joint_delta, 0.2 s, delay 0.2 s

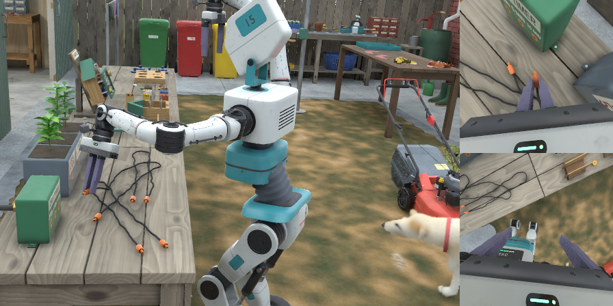R joints 169 13 -135 64 -19 115 -145, 342 -148 470, 0 0 -100, 0 -100 0, 128. L joints 103 82 -100 100 72 -98 105, 410 562 68, 2 35 -94, 100 -2 1, 14. Torso joints 302. Base. Camera -698 1882 775, 39 -86 -31, -90 -43 6

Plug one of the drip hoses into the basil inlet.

R500501500501500499500500 L530467486603519539386486 B500500500
